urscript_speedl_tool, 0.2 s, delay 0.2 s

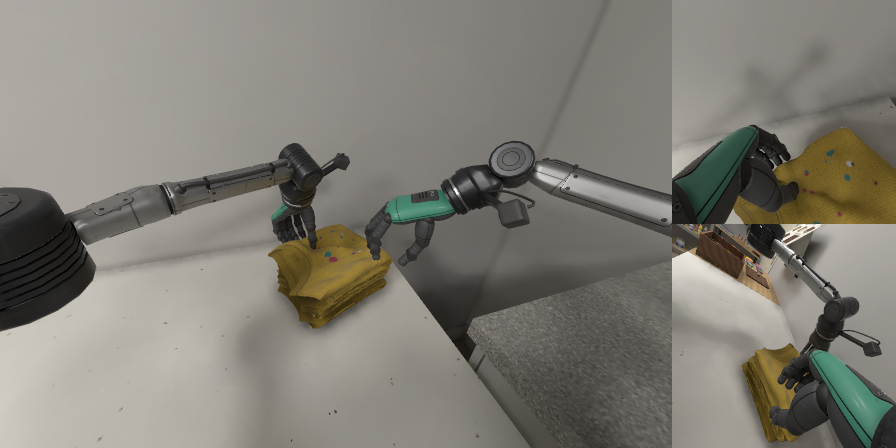R 98 286 351, -20 98 5, -96 -21 20, 32, tips 15 23 124, 21 70 126, 4 71 126, -13 71 122, -28 73 109. L -67 353 488, 22 97 -6, 61 -19 -77, 31, tips 15 -23 124, 21 -69 126, 4 -69 125, -13 -70 122, -28 -71 110. Base. Head -2 22. Camera 1271, 0 53 85, 100 -1 0

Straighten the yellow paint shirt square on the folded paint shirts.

speedl(in_tool([0.000, 0.000, 0.000, 0.00, 0.00, 0.00]), a=5) # right
rq_move(170) # right
set_thumb([0.000, 0.000, 0.000]) # right
set_index([0.000, 0.000, 0.000]) # right
set_middle([0.000, 0.000, 0.000]) # right
set_ring([0.000, 0.000, 0.000]) # right
set_little([0.000, 0.000, 0.000]) # right
speedl(in_tool([-0.002, -0.009, -0.005, 0.22, 0.00, 0.04]), a=5) # left
rq_move(143) # left
set_thumb([0.000, 0.015, 0.000]) # left
set_index([0.000, -0.013, 0.000]) # left
set_middle([0.000, -0.017, 0.000]) # left
set_ring([0.000, -0.012, 0.000]) # left
set_little([0.000, -0.010, 0.000]) # left
set_base([0.000, 0.000, 0.00])
set_head([0.00, 0.00])
